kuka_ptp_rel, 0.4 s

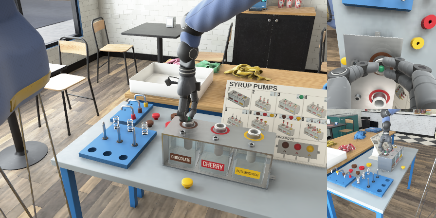R joints 87 70 -119 116 -62 -15 141, 543 -473 178, 0 0 -100, 99 -14 0, 8, tips 0 -17 163, 15 11 164, -15 16 165. Torso joints 927. Base. Camera -485 -648 727, 87 23 -44, 24 -97 -2

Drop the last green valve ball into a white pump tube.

PTP_REL {A1 0.02, A2 0.06, A3 0.00, A4 -0.01, A5 0.01, A6 0.03, A7 -0.06}
GRIP(150.5)
SET_thumb({thumb_x 0.0, thumb_y -62.5, thumb_z 5.3})
SET_index({index_x 0.0, index_y 60.2, index_z 5.9})
SET_middle({middle_x 0.0, middle_y 59.6, middle_z 6.4})
